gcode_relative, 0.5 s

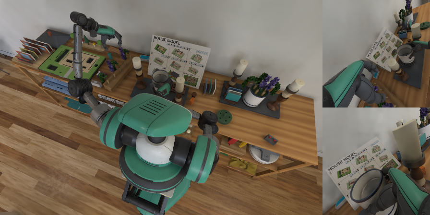R 510 156 941, 70 58 -40, 64 -77 0, 96, tips 14 -10 124, 21 108 122, 4 108 125, -13 105 122, -28 106 101. L 479 430 1178, 1 0 -100, -82 58 -1, 64, tips 14 -7 125, 24 -86 126, 7 -86 125, -10 -40 66, -21 -39 60. Base. Camera -130 -118 1815, 45 20 -87, 36 -93 -2

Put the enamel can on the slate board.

T1 G91 G1 X-0.4 Y-0.1 Z-2.6 A0.0 B0.0 C0.0 S87.3
T1 M100 (thumb) 0.8 0.9 0.0
T1 M100 (middle) -1.4 0.0 -0.1
T2 G91 G1 X0.0 Y0.0 Z0.0 A0.0 B0.0 C0.0 S64.2
